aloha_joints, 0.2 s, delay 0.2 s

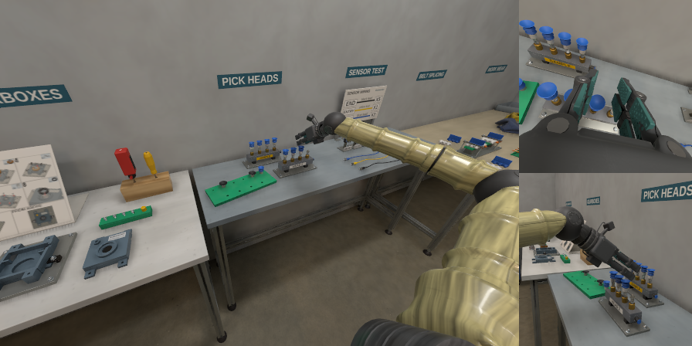R joints 123 85 62 100 -110 -46 -151, 799 -685 1033, 80 -8 -60, -11 -99 0, 36. Torso joints 557. Camera 127 -56 1426, 73 -41 -55, -50 -87 -1
[2.151, 1.488, 1.088, 1.744, -1.915, -0.797, -2.637, 0.32, 0.557]

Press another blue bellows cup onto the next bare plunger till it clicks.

[2.152, 1.487, 1.088, 1.746, -1.918, -0.799, -2.633, 0.32, 0.557]
